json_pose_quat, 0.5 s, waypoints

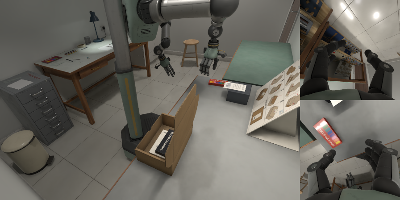R 413 -277 915, 0 0 -100, -91 -41 0, 76, tips 0 -47 145, 23 46 147, 0 47 147, -23 46 147. L 282 138 735, 41 0 -91, 0 100 0, 99, tips 0 49 145, 23 -19 146, 0 -69 146, -23 -47 147. Base. Camera -130 -1131 1388, 13 81 -58, 97 -22 -9
{"right": {"position": [0.413, -0.277, 0.915], "rotation": [0.000, 0.840, -0.542, -0.001], "gripper": 0.076, "thumb": [0.000, -0.047, 0.145], "index": [0.023, 0.046, 0.147], "middle": [0.000, 0.047, 0.147], "ring": [-0.023, 0.046, 0.147]}, "left": {"position": [0.282, 0.138, 0.735], "rotation": [0.210, -0.001, 0.978, 0.001], "gripper": 0.099, "thumb": [0.000, 0.049, 0.145], "index": [0.023, -0.019, 0.146], "middle": [0.000, -0.069, 0.146], "ring": [-0.023, -0.047, 0.147]}, "base": [0.000, 0.000, 0.000]}

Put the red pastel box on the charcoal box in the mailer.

{"right": {"position": [0.503, -0.253, 0.900], "rotation": [-0.002, 0.940, -0.340, 0.002], "gripper": 0.088, "thumb": [0.000, -0.054, 0.145], "index": [0.023, 0.052, 0.147], "middle": [0.000, 0.052, 0.147], "ring": [-0.023, 0.052, 0.147]}, "left": {"position": [0.282, 0.139, 0.735], "rotation": [0.211, -0.001, 0.978, 0.001], "ring": [-0.023, -0.048, 0.147]}}
